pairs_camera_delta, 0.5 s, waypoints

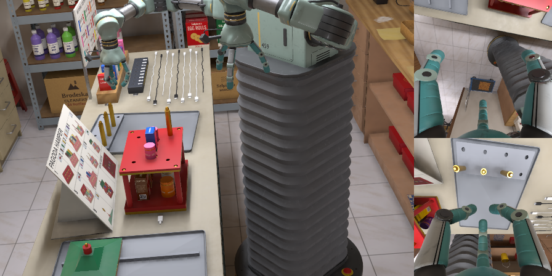R -344 -208 2249, 9 87 49, 49 -46 74, 28, tips 0 -22 146, 19 11 147, -19 11 146. L 90 -186 1676, 8 87 49, -65 -32 69, 142, tips 0 82 147, 71 -41 147, -71 -41 147. Base. Camera 1124, -8 -87 -49

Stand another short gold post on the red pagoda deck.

R: position x=-52 y=+30 z=+110 rotation rx=+0.0 ry=+1.6 rz=+1.3 grip=-1 thumb thumb_x=+0 thumb_y=+1 thumb_z=+0 index index_x=+0 index_y=+0 index_z=+0 middle middle_x=+0 middle_y=+1 middle_z=+0 | L: position x=+0 y=+0 z=+0 | base forward=+0 left=+0 turn_left=+0.0
